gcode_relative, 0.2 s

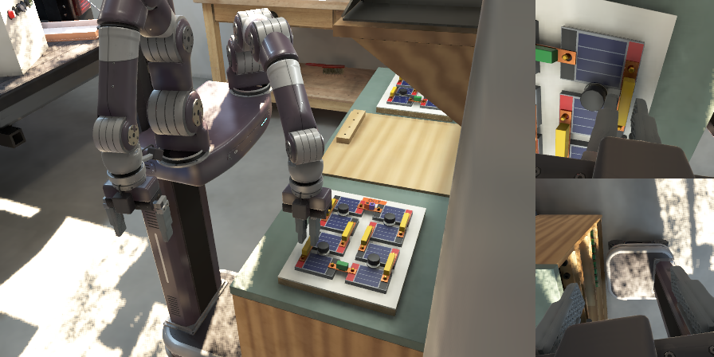R 101 -423 158, 0 1 -100, -99 -17 0, 94. L 385 -233 65, 3 -6 -100, -100 1 -3, 18. Base. Camera 681 -1011 782, -37 75 -56, 91 40 -7

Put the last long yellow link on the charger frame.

T2 G91 G1 X-5.9 Y7.5 Z32.5 A0.4 B0.5 C0.0 S57.7
